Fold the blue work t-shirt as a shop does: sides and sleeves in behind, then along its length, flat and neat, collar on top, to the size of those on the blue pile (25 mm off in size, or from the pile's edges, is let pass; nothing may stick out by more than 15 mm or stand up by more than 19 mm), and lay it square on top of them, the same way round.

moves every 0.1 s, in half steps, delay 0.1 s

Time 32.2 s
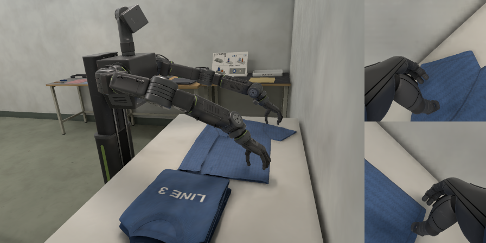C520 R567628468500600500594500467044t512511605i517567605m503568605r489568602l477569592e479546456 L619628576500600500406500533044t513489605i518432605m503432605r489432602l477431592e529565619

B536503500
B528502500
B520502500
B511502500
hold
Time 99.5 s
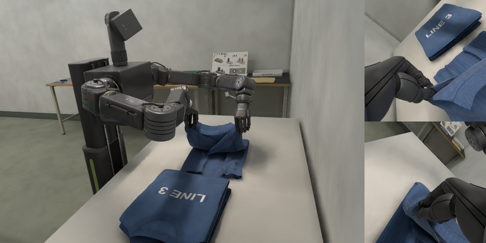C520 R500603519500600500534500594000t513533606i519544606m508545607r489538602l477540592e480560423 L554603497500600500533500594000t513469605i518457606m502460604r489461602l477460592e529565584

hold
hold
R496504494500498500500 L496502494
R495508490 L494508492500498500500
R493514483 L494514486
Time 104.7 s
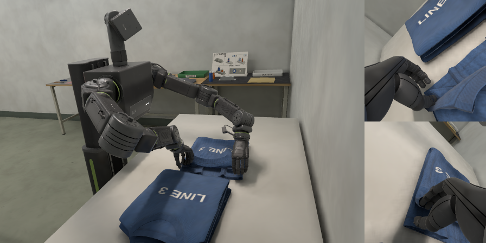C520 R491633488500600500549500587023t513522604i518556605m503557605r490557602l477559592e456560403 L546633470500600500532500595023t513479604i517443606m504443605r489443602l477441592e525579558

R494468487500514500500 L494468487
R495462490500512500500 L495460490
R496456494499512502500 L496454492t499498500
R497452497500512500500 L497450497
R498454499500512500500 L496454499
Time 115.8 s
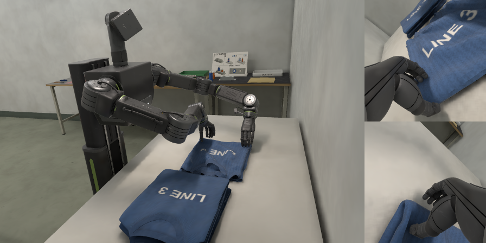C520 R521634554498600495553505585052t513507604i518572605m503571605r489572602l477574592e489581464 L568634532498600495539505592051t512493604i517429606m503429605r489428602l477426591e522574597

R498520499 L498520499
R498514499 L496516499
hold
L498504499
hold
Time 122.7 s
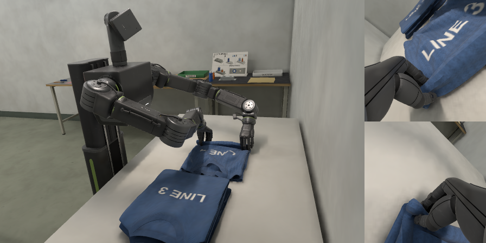C520 R518639548497600493553507585005t513523605i517540605m502541605r488541603l476540592e488583460 L565638526498600493539507592005t515474604i518457606m504456605r489460603l476460592e522578593

Rt504538482i497480489m502489494 Li498520490m500510495
hold
Lt502467483m500511495
Rm502488494
hold
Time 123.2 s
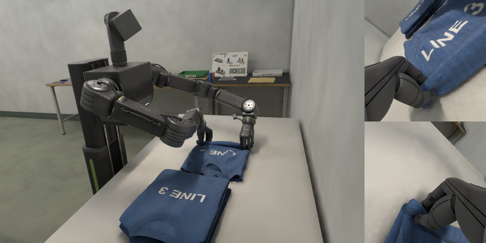C520 R518639549497600493553507585005t513523605i518540605m502541606r488541603l476540592e488583460 L565638526498600493539507592004t515473604i518457606m506457605r489460603l476460592e522578593

Lt502466483
Rt504539482
hold
R497498497 L498500499
R496492494e494508494 L497492497
R494482492e495504490 L496482492
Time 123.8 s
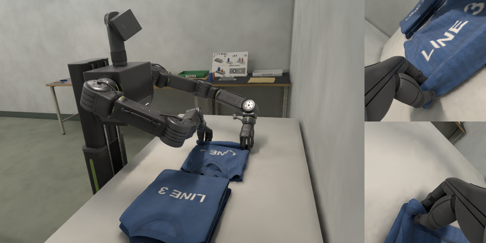C520 R518638548497600493553507585005t513523605i518541605m504542606r488541603l476540592e488583460 L565638526498600493539507592004t515473604i518457606m507457605r489460603l476460592e522578593

R493470489e498498487 L494472487i498521490
R490460484e502490482 L491460482
R490452480 L488452477
R487446475 L487446475i498521489m497511495
R486442472 L486444470
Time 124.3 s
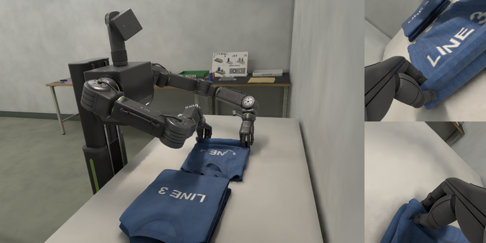C520 R517632546497600494553507585005t513524605i518541605m504542606r488541603l477540592e488582456 L564632523498600494539507592003t515473604i517457606m507457605r489461603l476460592e523576594

R483440467 L485440468
R483438463500502500500 L483438463t502466483
R481438460 L481436460
R481436460 L482434458
R479438460 L482436458
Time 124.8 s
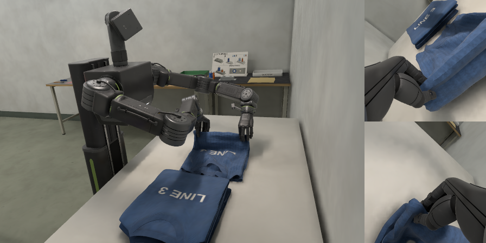C520 R514621539498600494553506584005t513524605i518541605m504542606r488541603l477540592e488577449 L562621517498600494539507592003t515473604i518457606m506457606r489461603l476460592e524572594

R481440460 L483438461
R481444462e500458462 L483444463e514474483
R484448465e502448463 L483446463
R485452468e503438465 L483452467
R486458470e501442471 L486456470
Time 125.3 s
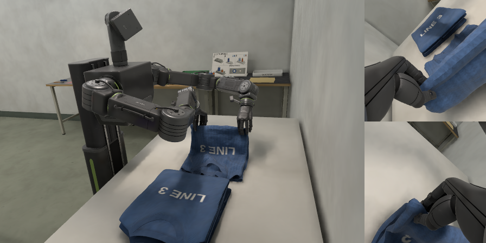C520 R511610532498600494553506584005t513524605i518541605m504542606r488541603l477540592e488569441 L559609509498600494539507592003t515473604i518457606m506457606r489461603l476460592e527567592

R487464475 L487464475
R488472479 L490472480
R490480486 L492480485
hold
hold
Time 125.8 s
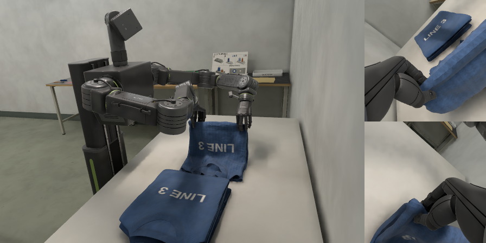C520 R509603528498600494553506584005t513524605i518541605m504542606r488541603l477540592e488561436 L557603505498600493539507592003t515473604i518457606m506457606r489461603l476460592e528564589

hold
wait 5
R496492494 L496492494
R494486492 L494486492
R492478485 L492476485
R491472482 L489470482
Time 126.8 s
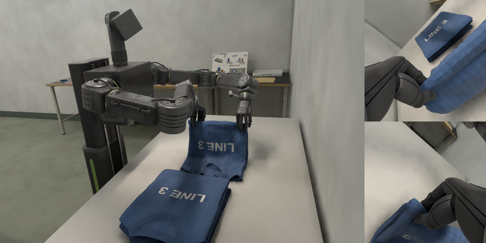C520 R509602527498600494553507584005t513524605i518541605m504542606r488541603l477540592e488560436 L557602504498600493539507592003t515473604i518457606m506457606r489461603l476460592e528564589

R488464477 L486462477
R486456472 L486456472
R485448468 L485448468
R483444463e484450465 L483444463
R481438460e481436462 L481438460e511460472
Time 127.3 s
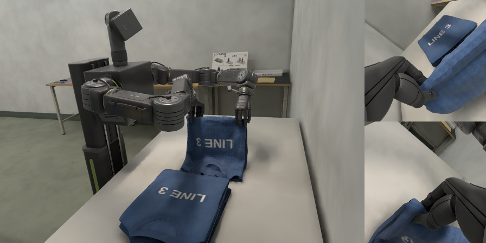C520 R507595522498600494553506584005t513524605i518541605m504542607r488541603l477540592e486556432 L555595500498600493539507592003t515473604i518457606m506457606r489461603l476460592e529561586

R480432458e477434461 L480434458e512450470
R478428457498500499500 L479426455e510442468
R477426455 L479424453
R477424453 L478422451
R478422451e459446457 L478420451e508442456
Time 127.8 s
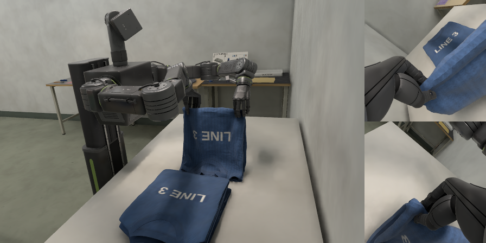C520 R503580513498600493553507584005t513524605i518541605m504542607r488541603l477540592e480543423 L551580490498600494539507592003t515473604i518457606m506457606r489461603l476460592e532551579

R477420448e451434457 L477420448e505440453
R477420448e448438458 L477420448e501440450
R476420450 L476420450e498436449
R475420452 L476422450e495442450
R479424455 L477424453500498500500e493444449
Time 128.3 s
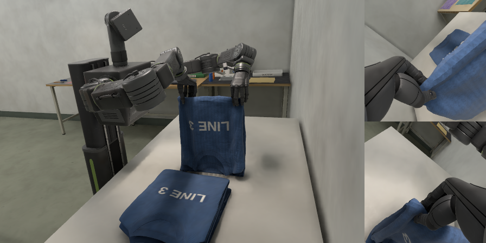C520 R499566504498600493553507584005t513524605i518541605m504542607r488541603l477540592e473534416 L547566481498600494539507592003t515473604i518457606m506457606r489461603l476460592e532541572

R478426457e450456471 L481426456e489444450
R481430460e451458476 L481430460e487444454
R482434465e456462480 L483434463e485448455
R483438469e465474485 L483438467
R486444472e466474487 L486444472
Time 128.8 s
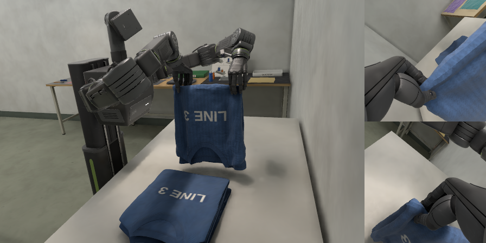C520 R496552496498600493553507584005t513524605i518541605m504542607r488541603l477540592e463526411 L544552473498600494539507592003t515473604i518457606m506457606r489461603l476460592e530530563

R487450475e464470488 L488452477
R490458480e469472492 L490458480e487472469
R490466484 L490466484e488472473
R493474489 L493472489e488472479
R494482494 L496482494
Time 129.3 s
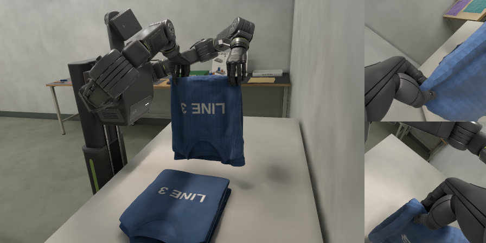C520 R494544491498600493553507584005t513524605i518541605m504542607r488541603l477540592e457521408 L542544468498600494539507592003t515473604i518457606m506457606r489461603l476460592e527524557

R496490499
hold
L497498501
hold
hold
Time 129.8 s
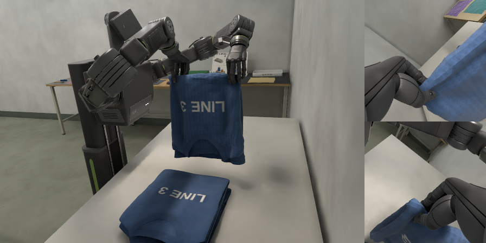C520 R494542491498600493553507584005t513524605i518541605m504542607r488541603l477540592e456520408 L542542467498600494538507592003t515473604i518457606m506457606r489461603l476460592e526521556

hold
hold
R498498506 L498498506
hold
hold
hold
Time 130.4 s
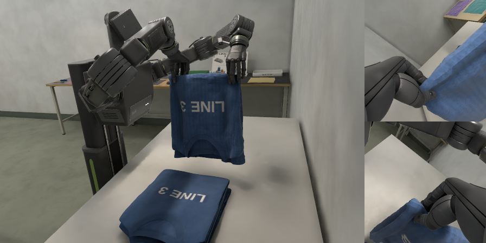C520 R494542491498600493553507584005t513524605i518541605m504542607r488541603l477540592e456520408 L541542467498600494539507592003t515473604i518457606m506457606r489461603l476460592e526521556

hold
hold
hold
hold
hold
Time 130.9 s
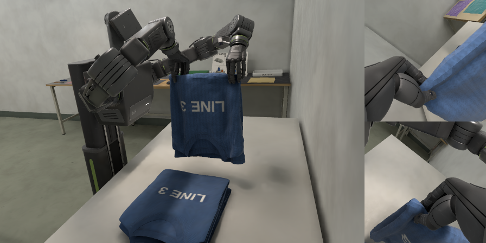C520 R494542491498600493553507584005t513524605i518541605m504542607r488541603l477540592e456520409 L541542468498600494538507592003t515473604i518457606m506457606r489461603l476460592e526521556

hold
hold
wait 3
B500497499
B499489497
B499478494
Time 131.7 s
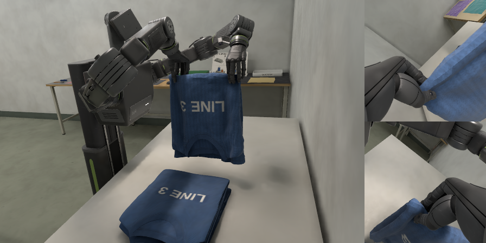C520 R494542491498600493553507584005t513524605i518541605m504542607r488541603l477540592e456520408 L541542467498600494539507592003t515473604i518457606m506457606r489461603l476460592e526521556

R494500494 B498467491
B498457488
B497448486
B496441484
B496436483
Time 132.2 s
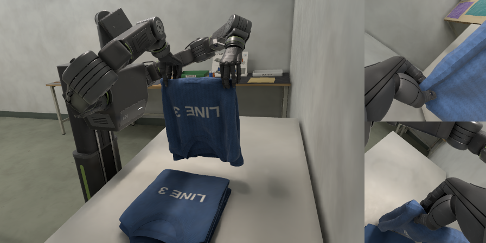C520 R485542472498600493556507582005t513524605i518541605m504542607r488541603l477540592e445520391 L532542447497600494542507591003t515473604i518457606m506457606r489461603l476460592e520521536

B496434482
B496434482
B495436482
B496440484
B497445485
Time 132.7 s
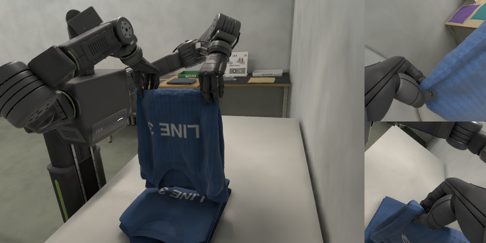C520 R466542434497600494562507578005t513524605i518541605m504542607r488541603l477540592e419520354 L511542406497600494548507588003t515473604i518457606m506457606r489461603l476460592e504521493

B497453487
B497462489
B498473493
B500484496
hold
